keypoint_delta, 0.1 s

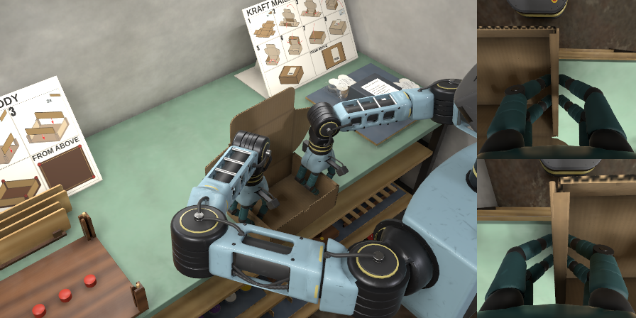R 203 986 945, 0 100 0, -77 0 -63, 5, tips 19 -7 128, 19 14 128, -19 14 128, -19 -7 129. L 25 944 800, 0 100 0, -77 0 -63, 2, tips 19 7 131, 19 -11 131, -19 -11 131, -19 8 130. Base. Camera 1808, 0 69 73, 100 0 0

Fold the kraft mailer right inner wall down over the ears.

R499499499510501508492501493t500489500i500505500m500504501r500490500 L501500500503500504496500498t500473484i500541469m500541469r500461465 B500500500
